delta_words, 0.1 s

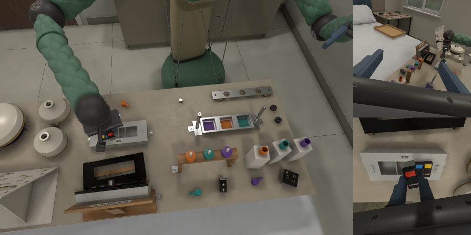R -237 717 336, -8 98 18, -93 -1 -36, 23. L 423 407 390, -78 18 -60, -60 5 79, 110. Camera 835, 0 88 48, 100 0 0

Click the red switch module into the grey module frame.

R right 16 down 9 away 19 cw 8 close 23 L right 0 tipaway 0
